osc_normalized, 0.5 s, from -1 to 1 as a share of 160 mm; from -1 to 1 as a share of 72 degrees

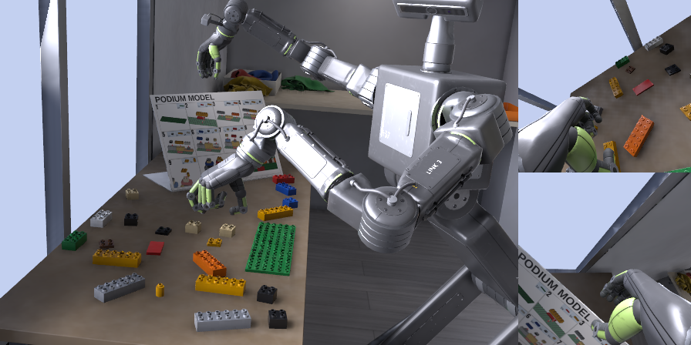R 412 -682 1064, -4 4 -100, 50 -87 -5, 40, tips 15 21 124, 21 76 125, 4 76 125, -12 76 121, -28 78 109. L 526 88 871, -1 0 -100, -99 17 1, 29, tips 16 -17 107, 16 -77 107, 6 -44 74, -10 -40 66, -21 -39 60. Base. Camera 763 1215 1293, -26 -93 -27, -97 25 6

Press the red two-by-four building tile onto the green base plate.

[-0.003, 0.001, 0.002, -0.032, -0.023, 0.003, 0.13, 0.000, 0.000, 0.000, 0.000, 0.000, 0.000, 0.000, 0.000, 0.000, 0.000, 0.000, 0.000, 0.000, 0.000, 0.000, 0.414, -0.530, -0.309, -0.002, 0.000, -0.032, 0.40, 0.000, 0.000, 0.000, 0.000, 0.000, 0.000, 0.000, 0.000, 0.000, 0.000, 0.000, 0.000, 0.000, 0.000, 0.000, 0.000, 0.000, 0.000]
